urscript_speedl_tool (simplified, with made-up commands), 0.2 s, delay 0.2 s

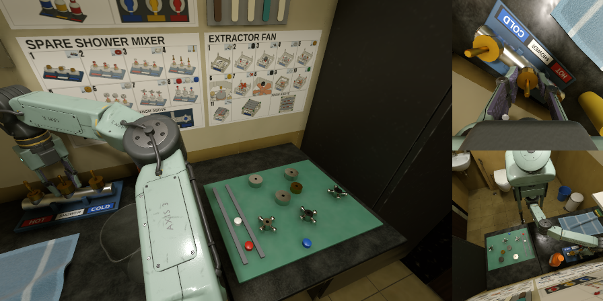R -467 403 411, 0 100 0, -53 0 -85, 36. Base. Head -13 34. Camera 488, 0 56 83, 100 0 0

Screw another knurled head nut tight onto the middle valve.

speedl(in_tool([0.000, 0.000, 0.000, 0.00, 0.00, 0.09]), a=5)
rq_move(201)
set_base([0.000, 0.000, 0.00])
set_head([0.00, 0.00])
